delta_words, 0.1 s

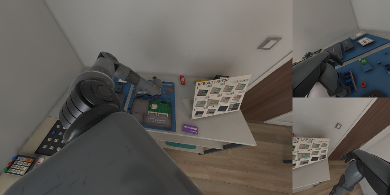R 555 233 109, 0 100 0, 74 0 68, 96, tips 17 -13 122, 29 106 123, 6 107 125, -18 107 121. L -62 674 519, -17 97 18, 98 17 3, 47, tips 17 -3 123, 27 -89 124, 6 -44 75, -13 -40 67. Base. Head 48 55. Camera 728, 0 82 58, 100 0 0

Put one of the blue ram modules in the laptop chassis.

R right 1 L down 7 cw 3 tipleft 1t500500500i500500500m500500500r500500501 B500500500 E500500
